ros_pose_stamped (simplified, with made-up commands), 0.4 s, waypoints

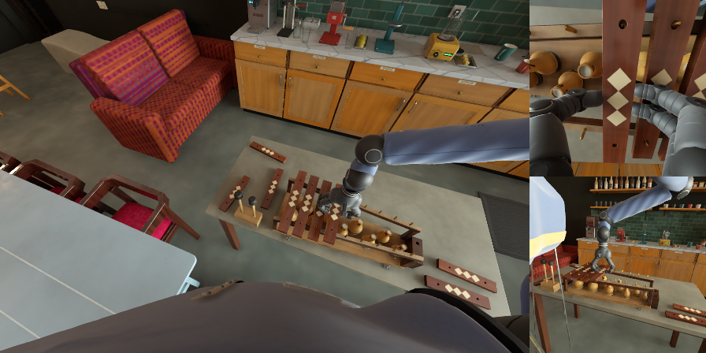R 503 -277 155, 1 0 -100, 33 94 0, 36, tips 0 -30 158, 15 29 159, -15 29 160. Base. Camera 129 -4 930, 57 3 -82, 5 -100 0
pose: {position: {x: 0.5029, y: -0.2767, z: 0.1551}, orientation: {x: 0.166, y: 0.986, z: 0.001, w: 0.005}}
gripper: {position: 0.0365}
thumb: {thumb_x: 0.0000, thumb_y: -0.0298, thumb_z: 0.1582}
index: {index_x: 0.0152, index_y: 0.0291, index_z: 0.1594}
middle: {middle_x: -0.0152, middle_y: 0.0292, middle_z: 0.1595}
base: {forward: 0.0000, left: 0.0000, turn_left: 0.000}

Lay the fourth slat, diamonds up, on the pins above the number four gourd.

pose: {position: {x: 0.5028, y: -0.2769, z: 0.1596}, orientation: {x: 0.166, y: 0.986, z: 0.001, w: 0.005}}
gripper: {position: 0.0361}
thumb: {thumb_x: 0.0000, thumb_y: -0.0309, thumb_z: 0.1583}
index: {index_x: 0.0152, index_y: 0.0302, index_z: 0.1595}
middle: {middle_x: -0.0152, middle_y: 0.0303, middle_z: 0.1596}
